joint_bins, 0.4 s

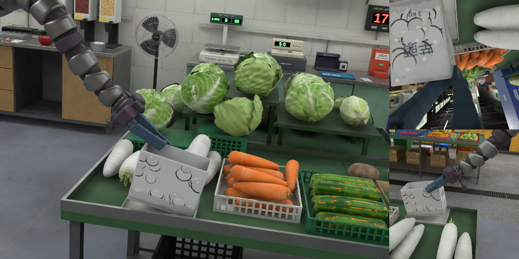R joints -13 21 23 20 -35 -6 0, 824 -86 206, 78 1 -63, -1 100 0, 4. Torso joints 357. Camera 1094 -1552 734, -11 95 -30, 99 15 9

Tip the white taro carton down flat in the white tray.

124 128 134 129 131 124 116 0 128
